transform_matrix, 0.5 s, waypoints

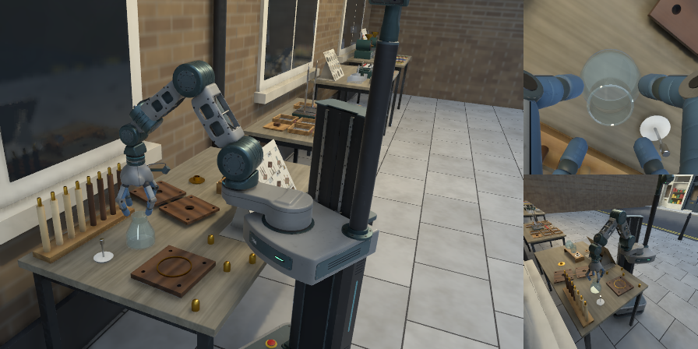R 321 -460 144, 0 0 -100, 97 23 0, 78, tips 0 -48 157, 49 0 157, 0 49 157, -49 0 157. Base. Camera 868 791 835, -61 -69 -39, -77 64 6
matrix: -0.234 0.972 -0.001 0.321 0.972 0.234 0.001 -0.460 0.001 -0.001 -1.000 0.144; gripper: 0.078; thumb: 0.000 -0.048 0.157; index: 0.049 0.000 0.157; middle: 0.000 0.049 0.157; ring: -0.049 0.000 0.157
base: 0.000 0.000 0.000

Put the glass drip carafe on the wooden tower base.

matrix: -0.235 0.972 -0.001 0.321 0.972 0.235 0.000 -0.461 0.000 -0.001 -1.000 0.108
